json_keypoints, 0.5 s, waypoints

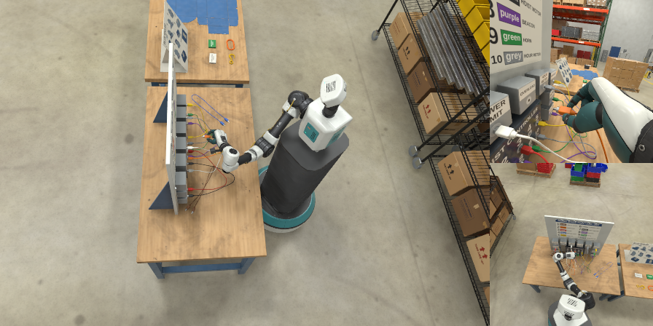R 506 -346 314, 21 -65 -73, -58 -68 44, 3, tips 16 35 124, 16 61 126, 6 45 65, -10 42 58, -22 41 53. Base. Camera 1130 434 1968, -37 -29 -88, -77 62 12
{"arm": {"points": [481.1, -268.1, 402.0, 512.8, -338.3, 309.3, 499.4, -354.0, 319.4], "thumb": [15.9, 34.6, 124.5], "index": [15.7, 60.5, 125.7], "middle": [6.3, 44.7, 65.0], "ring": [-10.2, 42.1, 58.1], "little": [-21.6, 41.0, 52.6]}, "base": [0.0, 0.0, 0.000]}

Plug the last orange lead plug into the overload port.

{"arm": {"points": [458.7, -284.0, 384.2, 498.9, -358.7, 298.7, 488.1, -372.7, 308.3], "thumb": [16.7, 41.3, 123.0], "index": [16.5, 54.1, 124.1], "middle": [6.2, 44.9, 64.5], "ring": [-10.3, 42.1, 58.1], "little": [-21.2, 41.0, 52.6]}}
